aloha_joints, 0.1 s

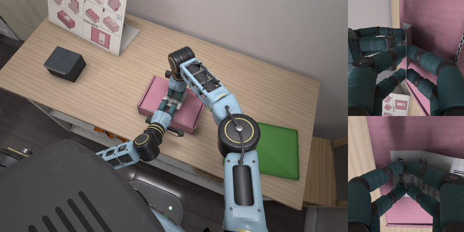R joints 85 -8 -105 43 96 -75 -128, 550 45 93, 4 0 -100, -100 1 -4, 2, tips 19 -10 129, 19 8 129, -19 8 129, -19 -8 129. L joints -1 14 -48 119 136 65 -125, 472 46 117, 91 -1 -41, -41 0 -91, 0, tips 19 6 130, 19 -5 130, -19 -5 131, -19 6 130. Torso joints 727. Base. Camera 137 -57 862, 37 9 -92, 37 -93 6
[-0.023, 0.237, -0.846, 2.070, 2.379, 1.134, -2.173, 0.00, 0.019, 0.006, 0.130, 0.019, -0.005, 0.130, -0.019, -0.005, 0.131, -0.019, 0.006, 0.130, 1.478, -0.146, -1.840, 0.753, 1.667, -1.305, -2.231, 0.02, 0.019, -0.010, 0.129, 0.019, 0.008, 0.129, -0.019, 0.008, 0.129, -0.019, -0.008, 0.129, 0.727, 0.000, 0.000, 0.000]

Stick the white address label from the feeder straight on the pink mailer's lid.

[-0.023, 0.241, -0.842, 2.072, 2.385, 1.132, -2.174, 0.00, 0.019, -0.005, 0.125, 0.019, 0.012, 0.121, -0.019, 0.013, 0.120, -0.019, -0.011, 0.120, 1.470, -0.148, -1.840, 0.747, 1.669, -1.301, -2.236, 0.00, 0.019, -0.007, 0.128, 0.019, 0.003, 0.127, -0.019, 0.002, 0.127, -0.019, -0.003, 0.127, 0.727, 0.000, 0.000, 0.000]
